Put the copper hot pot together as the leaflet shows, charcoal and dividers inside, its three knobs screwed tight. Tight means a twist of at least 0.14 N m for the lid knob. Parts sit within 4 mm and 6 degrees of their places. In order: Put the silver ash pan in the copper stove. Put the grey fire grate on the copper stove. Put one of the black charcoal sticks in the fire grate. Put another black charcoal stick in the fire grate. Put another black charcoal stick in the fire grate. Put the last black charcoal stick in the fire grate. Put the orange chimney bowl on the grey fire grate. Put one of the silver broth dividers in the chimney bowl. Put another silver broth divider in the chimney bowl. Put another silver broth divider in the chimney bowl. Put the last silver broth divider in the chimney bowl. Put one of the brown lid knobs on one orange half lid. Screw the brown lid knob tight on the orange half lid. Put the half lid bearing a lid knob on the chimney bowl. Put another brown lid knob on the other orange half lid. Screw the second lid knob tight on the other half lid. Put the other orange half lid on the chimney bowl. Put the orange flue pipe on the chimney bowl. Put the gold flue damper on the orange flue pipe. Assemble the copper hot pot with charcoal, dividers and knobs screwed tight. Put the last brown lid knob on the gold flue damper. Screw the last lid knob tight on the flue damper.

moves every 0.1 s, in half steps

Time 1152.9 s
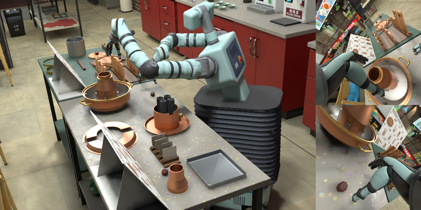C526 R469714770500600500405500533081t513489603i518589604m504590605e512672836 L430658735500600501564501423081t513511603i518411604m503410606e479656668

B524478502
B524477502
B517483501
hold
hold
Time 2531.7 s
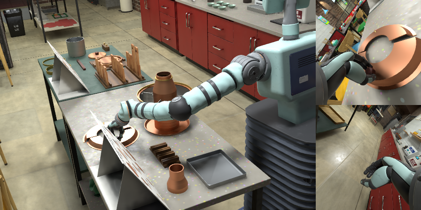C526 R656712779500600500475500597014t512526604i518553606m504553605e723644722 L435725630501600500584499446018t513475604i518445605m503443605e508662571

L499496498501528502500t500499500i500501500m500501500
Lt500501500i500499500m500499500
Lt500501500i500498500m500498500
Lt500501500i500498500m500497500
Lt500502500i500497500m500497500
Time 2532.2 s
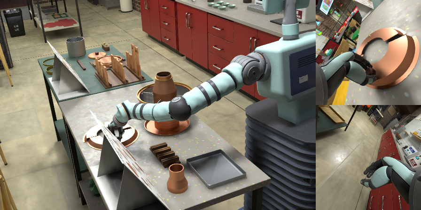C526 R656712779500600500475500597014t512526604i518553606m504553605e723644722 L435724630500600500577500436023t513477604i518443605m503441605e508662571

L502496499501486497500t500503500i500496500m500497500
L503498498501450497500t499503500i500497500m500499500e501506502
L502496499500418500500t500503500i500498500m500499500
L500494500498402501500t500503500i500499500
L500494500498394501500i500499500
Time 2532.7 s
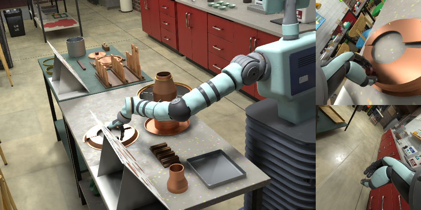C526 R656712779500600500475500597014t512526604i518553606m504553605e723644722 L435724630502600500600498495030t513482604i518439605m503439605e508664573

L500494500499392503500t500502500
L502496499498392501500t500498501i500503500m500502501
L502498499497394499500t500492501i500509500m500508501
L503496501496402501500t500498500i500502500m500501500
L504496502496440501500t500491498i499506499m501503499
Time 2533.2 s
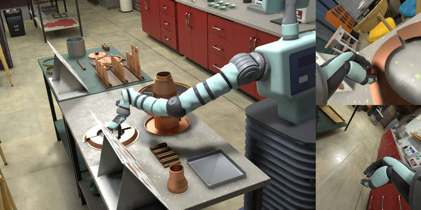C526 R655712780501600500475500597014t512526604i518553606m504553605e723644722 L434724630501600501562499579023t513479605i518443606m503442605e506673597

L506496501497480499500t501485495i499509497m501504498
Lt501481494i499513496m500506498
L503496498t502484495
L502498499500514500500t502484495m500506498
L502500499501532502500
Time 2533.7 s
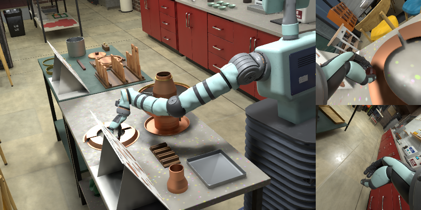C526 R656712779500600500475500597014t512526604i518553606m504553605e723643722 L435724630501600500565500576018t513475604i518445605m503444605e506673599

L502498499501548502500
L502500499500560500500
L501500497500564500500
L501498497502564499500
L501500497502566499500
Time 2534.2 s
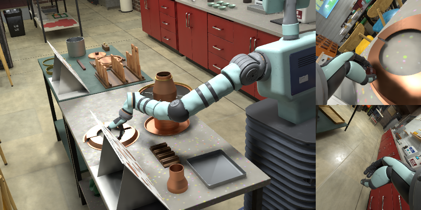C526 R656712779500600500475500597014t512526604i518553606m504553605e723643722 L435724630500600500596500529018t514475604i518445605m503444604e507670583

L501500497500566500500
L501498497500564500500
L501500497502564499500t499483495
L499500498503566501500
L501500497503566501500
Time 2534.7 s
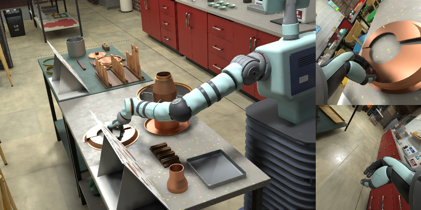C526 R656712779500600500475500597014t512526604i518553606m504553605e723644722 L435725630500600500594500467018t513475604i518445605m503444604e508664572

L501498497502564499500
L499498498500560500500t500488496i500508498m500504499
L499498498501538502500t500496499i500503500m500502500
L499496498t500501500i500499500m500499500
Lt500501500i500499500
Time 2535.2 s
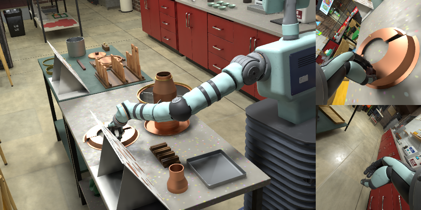C526 R656712779500600500475500597014t512526604i518553606m504553605e723644722 L435724630500600500577500436021t513477604i518444605m503443605e508662571

Lt500501500i500498500m500498500
Lt500502500i500498500m500497500
Lt500505500i500495500m500496500
Lt499506500
hold
L502496499500498500500t500502500m500499500
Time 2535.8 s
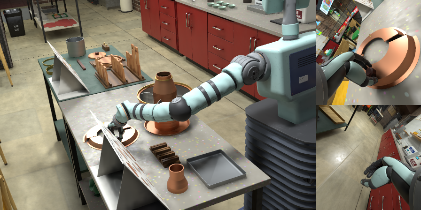C526 R656712779500600500475500597014t512526604i518553606m504553605e723644722 L435725630500600500577500436032t513483604i518439605m503439605e508662571

L501496497499472498500
L499498496499436498500
L501496497500416500500
L502494499499410503500t500499500i500501500
L500494500498408501500t500493500i500506500m501506500
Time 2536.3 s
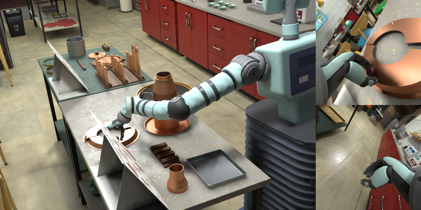C526 R656712779500600500475500597014t512526604i518553606m504553605e723644722 L434724629501600500599499489032t513483604i518439605m503438605e507663574

L500496500498410501500t500491500i500508500m500508500
L502496499498438501500t500494499i500503499m500501500
L503496498498474501500t500501500i499500500m500501500
Lt500496499i499504499m500501500
Lt501489497i499509498m500505499
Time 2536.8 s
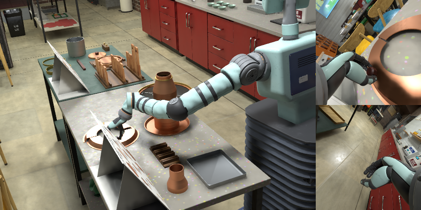C526 R655712779500600500475500597014t512526604i518553606m504553605e723643722 L434724629500600500594500535023t513479604i517443605m503443605e506668582

L502498499500512500500t502482495i500513497m500506498
L502500499500526500500t502482494i500513496
L502500499500540500500t501486496i500510497m500503499
L502500499500552500500t501488497m501502499
L502500499500558500500t501486496i499511497
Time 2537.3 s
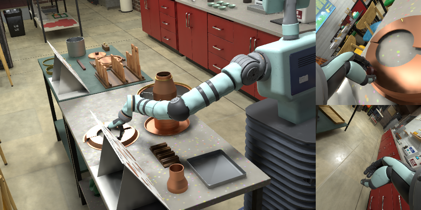C526 R656712779500600500475500597014t512526604i518553606m504553605e723644722 L434724630500600500600500501018t512476604i518444605m503446604e507665576

L502500499500560500500t502485495i499513496m501503499
L502500499502558499500t502483495m500504499
L501500497502558499500
L501500497500558500500
L501500497500558500500t502485496i499512497
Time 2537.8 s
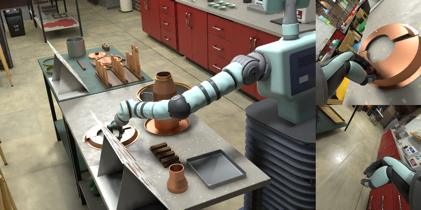C526 R656712779500600500475500597014t512526604i518553606m504553605e723644722 L434724630500600499588500452018t512476604i518444605m503446604e507660571

L502498499502540499500t501493499i500506499m500501500
L502498499502516499500t499500500i501500500m500499500
Lt500501500i500499500
Lt500501500i500498500m500498500
L502498499t500502500i499498500m500497500
Lt500504500i500496500m500496500
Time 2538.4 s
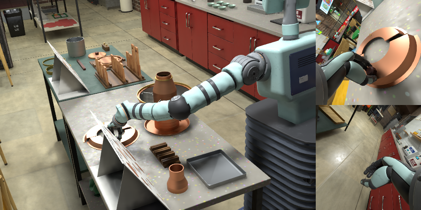C526 R656712779500600500475500597014t512526604i518553606m504553605e723644722 L434725630500600500577500437023t512478604i518441606m503444605e508661571

L502498499500472500500t500505500m500495500e500504500
L503496498499434498500e502512503
L502494499500410500500m500497501
L500492500499398503500
L500496500498394501500
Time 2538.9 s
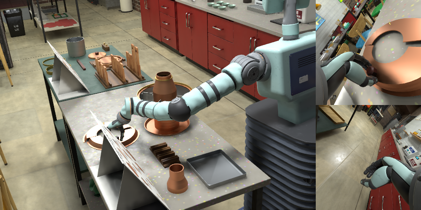C526 R656712779500600500475500597014t512526604i518553606m504553605e723644722 L434725629501600501600499494032t512483604i518438606m503438605e508665574

L500496500498394501500
L500496500498394501500t500495500i500506500m500506500
L502496499497392499500t500490500m500511500
L503496501497414499500t500495501i500506500m500506500
L504496502496458501500t501502500i500506500m500506500
